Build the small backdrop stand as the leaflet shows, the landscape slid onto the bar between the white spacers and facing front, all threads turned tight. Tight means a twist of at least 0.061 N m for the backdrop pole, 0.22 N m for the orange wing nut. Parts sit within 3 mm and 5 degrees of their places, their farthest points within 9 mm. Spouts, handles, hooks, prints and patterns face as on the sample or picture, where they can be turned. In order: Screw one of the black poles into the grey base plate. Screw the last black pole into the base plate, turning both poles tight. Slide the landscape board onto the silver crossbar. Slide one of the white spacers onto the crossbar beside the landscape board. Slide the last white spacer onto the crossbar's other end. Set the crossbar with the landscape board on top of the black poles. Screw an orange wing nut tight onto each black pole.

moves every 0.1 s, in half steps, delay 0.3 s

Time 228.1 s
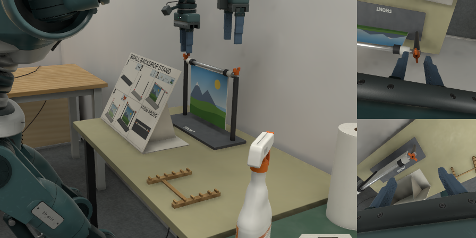C518 R538539545500600500519500402085e513490474 L508561610500600500458500591032e433507618

hold
L500500500500500500478
hold
hold
hold
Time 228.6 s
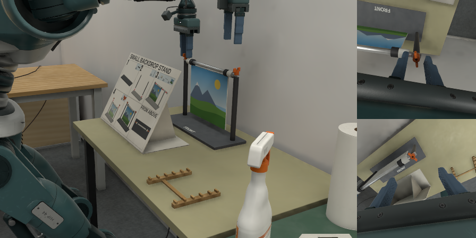C518 R538539545500600500519500402085e513490474 L508563610500600500459500591032e433508618

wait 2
L500500500500502500500
L500500500500518500500
L500500500500534500500
L500500500500540500500
L500500500501542499500
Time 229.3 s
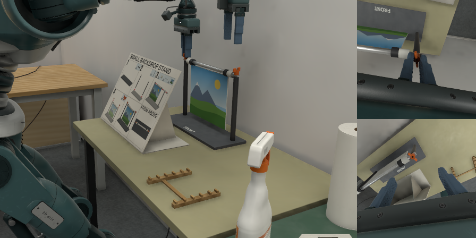C518 R538539545500600500519500402085e513490474 L508563610500600500459500591013e433508618

L500500500501528499505
hold
hold
L500500500500504500500
hold
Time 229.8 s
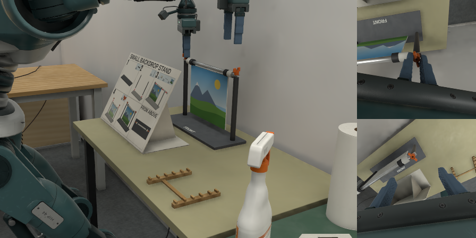C518 R538539545500600500519500402085e513490474 L508563610500600500487500599015e433508618

hold
L500500500500504500525
hold
hold
hold
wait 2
